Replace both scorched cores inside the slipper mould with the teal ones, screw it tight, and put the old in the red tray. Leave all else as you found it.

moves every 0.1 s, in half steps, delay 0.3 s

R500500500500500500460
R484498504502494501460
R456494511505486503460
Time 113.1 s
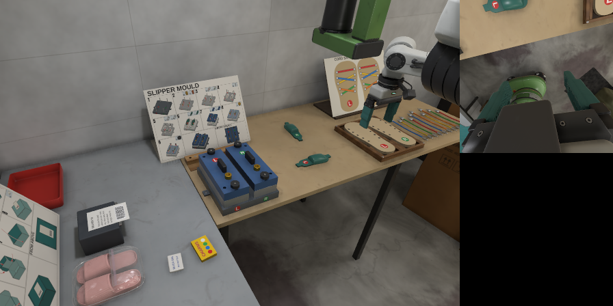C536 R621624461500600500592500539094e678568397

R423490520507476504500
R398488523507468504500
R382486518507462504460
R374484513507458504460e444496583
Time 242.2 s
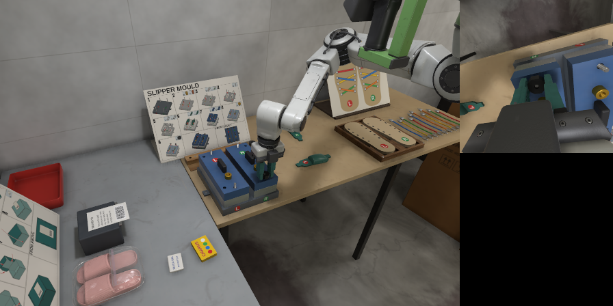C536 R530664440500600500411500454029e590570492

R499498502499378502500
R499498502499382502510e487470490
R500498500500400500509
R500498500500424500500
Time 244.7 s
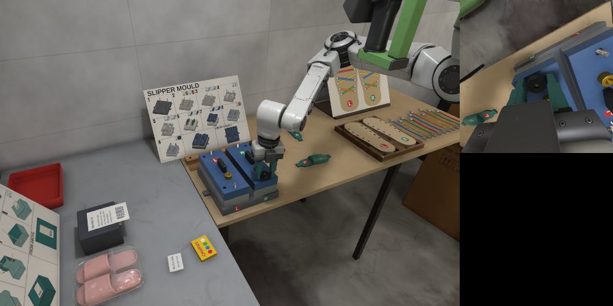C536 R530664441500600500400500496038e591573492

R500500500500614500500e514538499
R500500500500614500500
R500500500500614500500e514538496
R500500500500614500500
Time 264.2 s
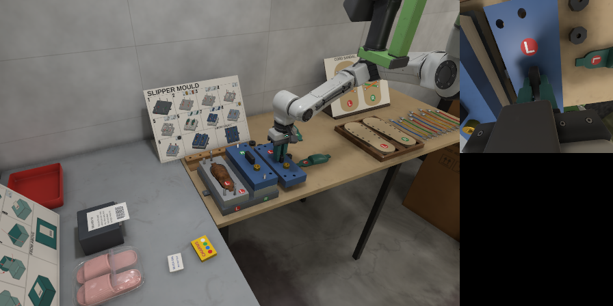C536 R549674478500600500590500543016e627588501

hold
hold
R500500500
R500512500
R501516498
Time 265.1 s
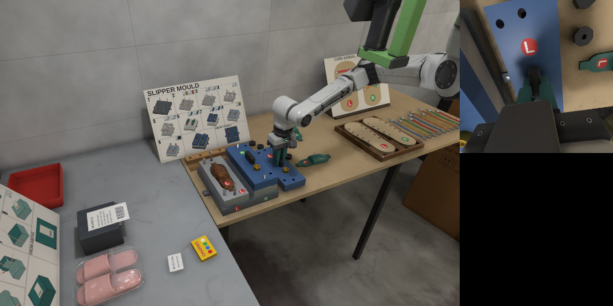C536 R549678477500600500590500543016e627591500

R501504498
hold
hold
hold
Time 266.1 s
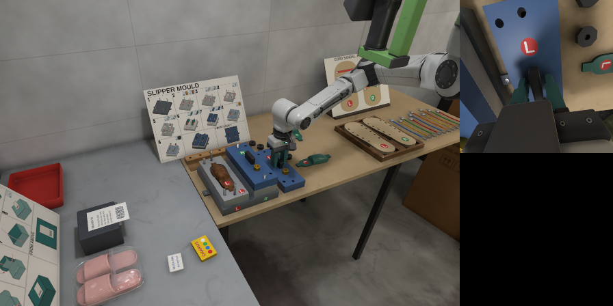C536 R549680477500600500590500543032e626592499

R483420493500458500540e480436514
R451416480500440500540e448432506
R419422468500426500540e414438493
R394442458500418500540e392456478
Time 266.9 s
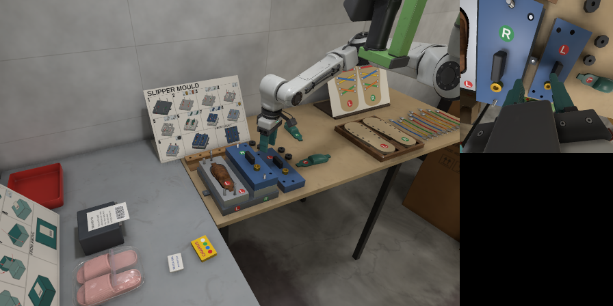C536 R535657473500600500558500581047e610574500

R387520456500422500500e395512422
R414532465502436501500e420520431
R446540477502452501500
R475528492501474503500
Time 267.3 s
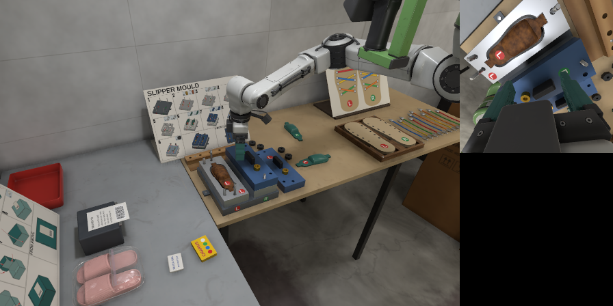C536 R506655461500600500493500600082e585574488

hold
hold
hold
R502516501
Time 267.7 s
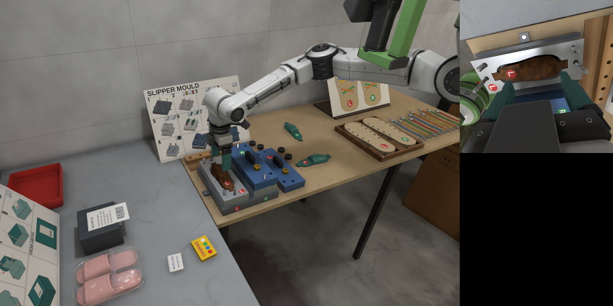C536 R492662456500600500458500591082e572578477

R501532503
R500542500
R500540500
R500536500
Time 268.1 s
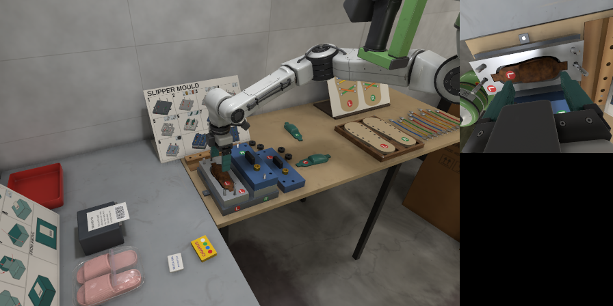C536 R492663456500600500457500590082e572579477

R500528500e494512490
R500516500500500500500
hold
R502502501
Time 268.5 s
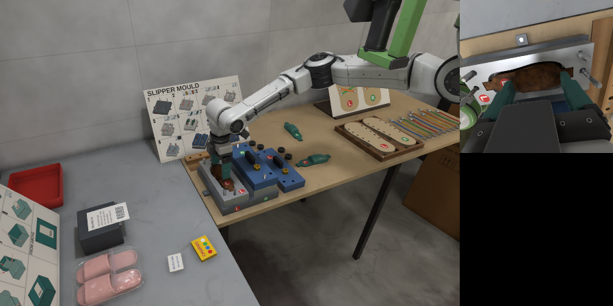C536 R492672456500600500458500591082e572584474

R501500498500500500478
hold
R500498500
hold
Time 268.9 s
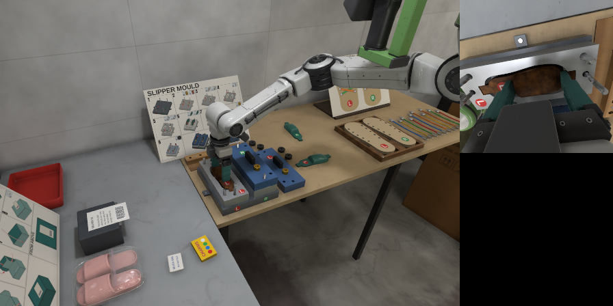C536 R492674456500600500458500591082e571585474

hold
hold
hold
hold
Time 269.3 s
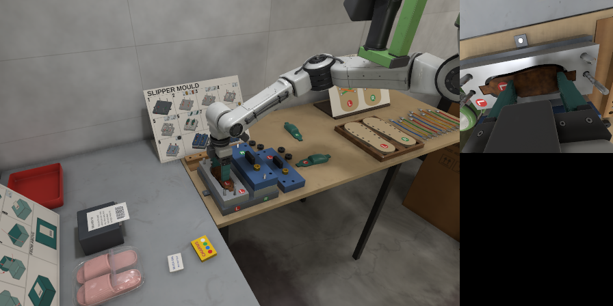C536 R492674456500600500458500591071e571585474

R500478500
R502454501500498500500
R511430509500488500500
R527420518500474500500e527446541
R555426537500466500500e549442559
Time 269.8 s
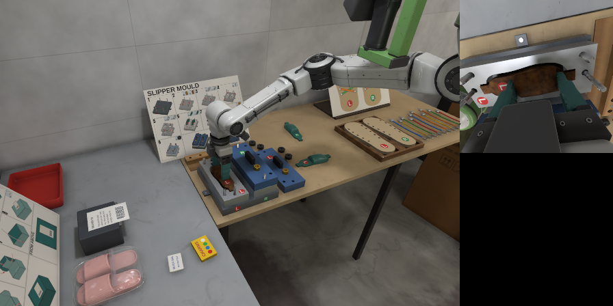C536 R492671456500600500457500590071e571584474

R580440554500462500500e577454571
R594458565498460499500e593464571
R599472568499458497500e593466562
R602488567499458497500e596476554
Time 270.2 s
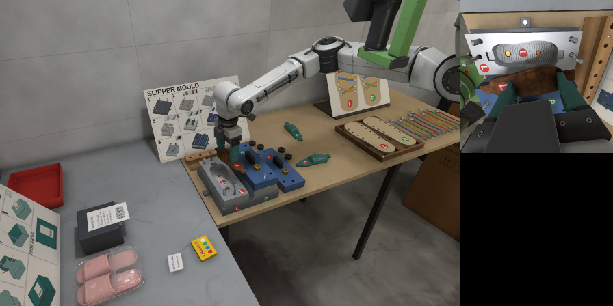C536 R501656462500600501441499580071e578574483

R603494570500460500500e600484548
R603496570500460500500e604482541
R603498570500460500500e602480532
R602502567499460497500e601482525
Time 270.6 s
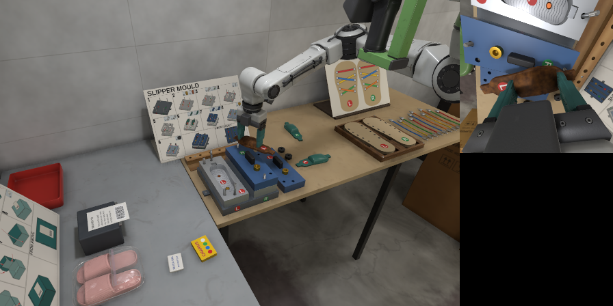C536 R522652476500600500419500559071e599567496

R601502569500460500500e603482519
R601508569500460500500
R601512569501460498500e592484506
R598524565499460497500e588494501
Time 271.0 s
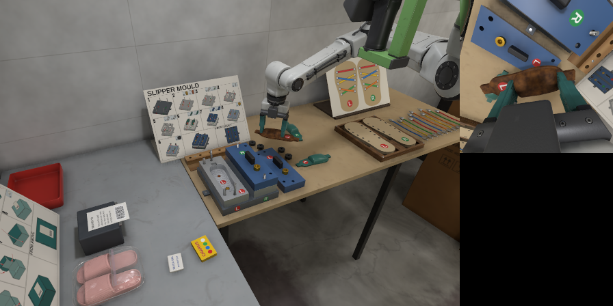C536 R544652491500600500405500532071e621564504

R596530566500460500500e584500496
R591546563500460500500e572510496
R583560556501460498500
R567580547501460498500
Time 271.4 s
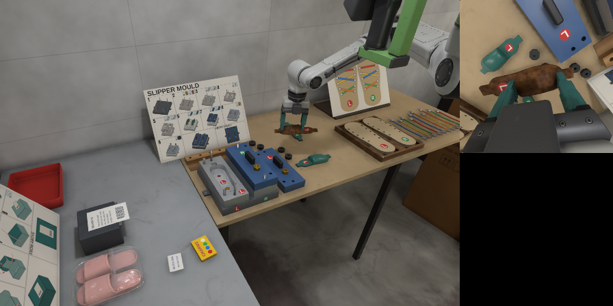C536 R566656505500600500400500502070e642562505

R551594535500460500500e517552494
R530588520500466500500e500550496
R514572508500476500500e489540498
R503552502500486500500
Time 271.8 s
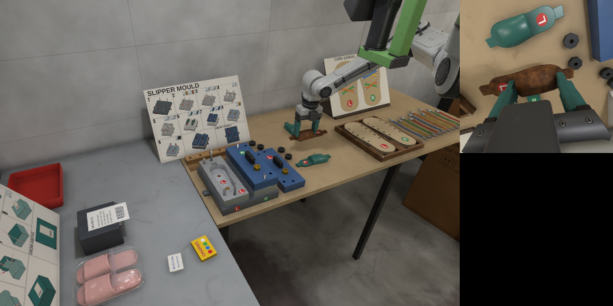C536 R582671517500600500404500472070e655567503

R500532500
R500516500
R501512498501502498513
R501512498
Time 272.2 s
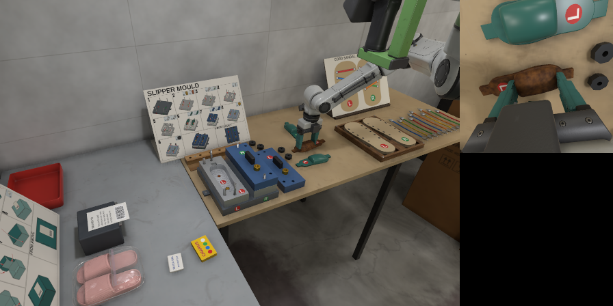C536 R585686519500600499410500457070e654576503

hold
hold
hold
hold
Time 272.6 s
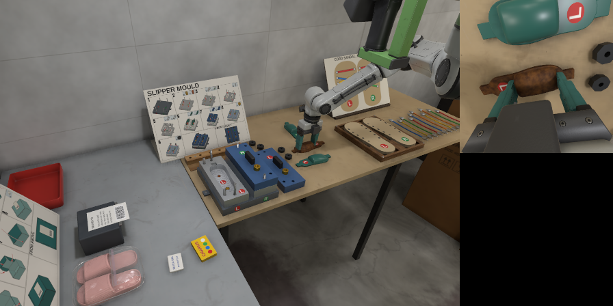C536 R585687519498600499410497457070e654578502

hold
hold
R501478498
R501458498500506500500
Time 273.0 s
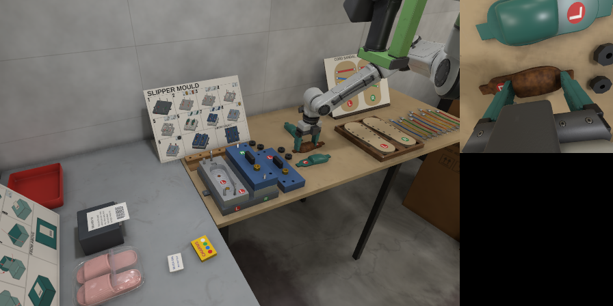C536 R585688519500600500410500457083e653578502

R501454498500536500500
R503464495500570500500e520488498
R504472486500592500500
R508478479500604500500
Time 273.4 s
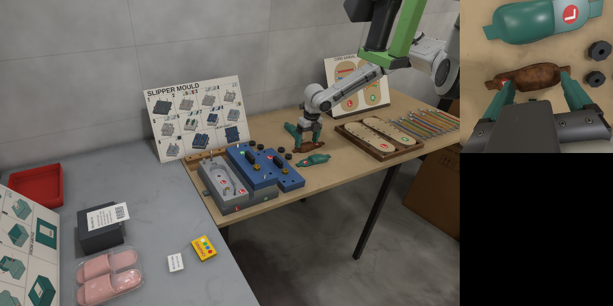C536 R585682518500600500407500462083e654575503

R510486476500610500500
R511490474500612500500e531530486
R511496469500612500500e530532485
R512496472500610500500e529538482
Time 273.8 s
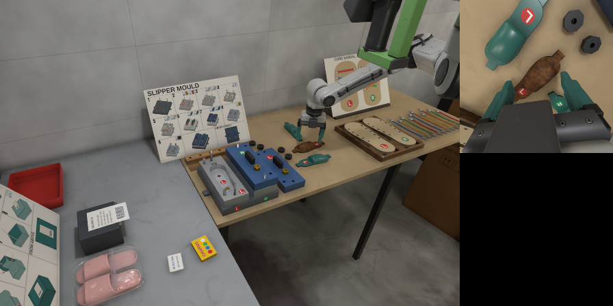C536 R587676515500600500405500531083e660576501

R512500472498610499500e531546479
R512500472500612500500e528548477
R511500469500612500500e528552472
R510498471500610500500e527554470
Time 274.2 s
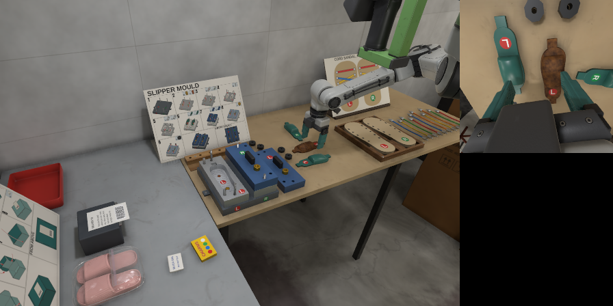C536 R589675509500600500459500591083e667583498

R512500472500610500500e524556468
R513502470500610500500e521558464
R512500472500604500500
R508500475500590500500
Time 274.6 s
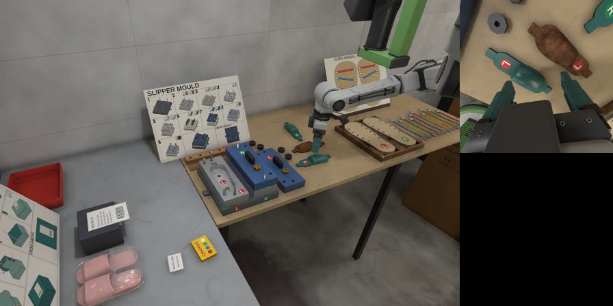C536 R591675503500600500539500592083e673594492

R504500486500554500500
hold
R502500501500502500500
hold
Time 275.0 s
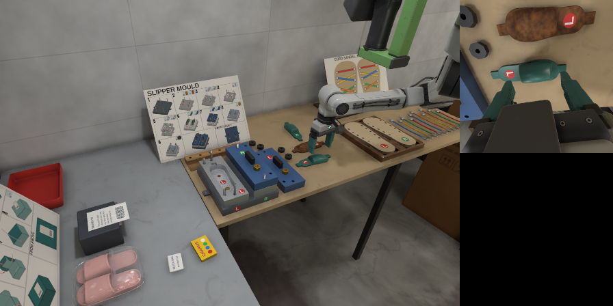C536 R593675497500600500590500544083e677607483

R501502498
R501516498
R501530498
R501538498
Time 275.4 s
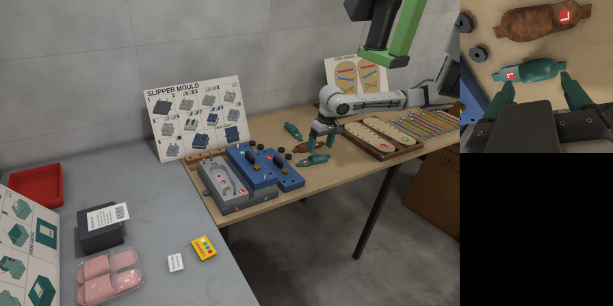C536 R594675498500600500591500541083e678608482

R501540498e494512494
R500536500
R500530500500500500500
R500518500
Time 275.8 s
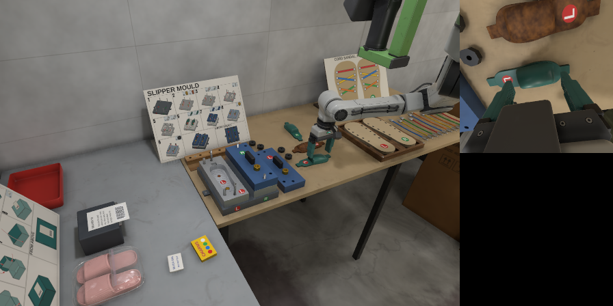C536 R594682497500600500591500542083e677611481

hold
hold
R500498500500500500478
hold
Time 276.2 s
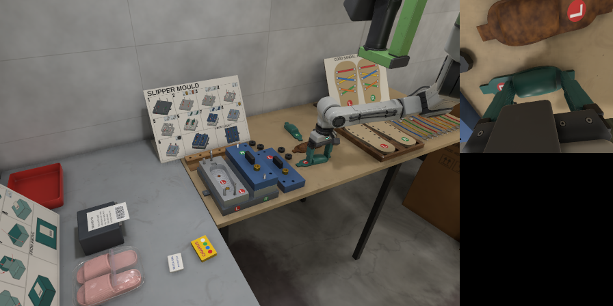C536 R594688497500600500591500542083e676613480

hold
hold
hold
hold
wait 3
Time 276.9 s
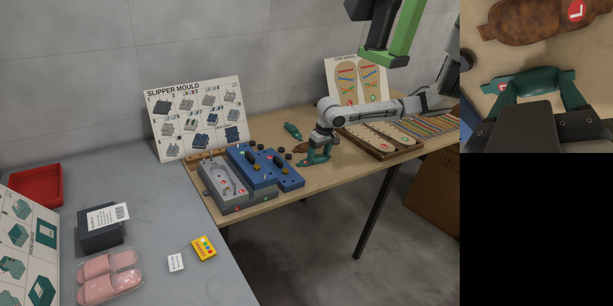C536 R594687497500600500591500542071e676613480

hold
R498472499500494500500
R495442497500486500500
R482412492500474500500e493452535
R464396483500462500500e477442547
R440398476500458500500e451446552
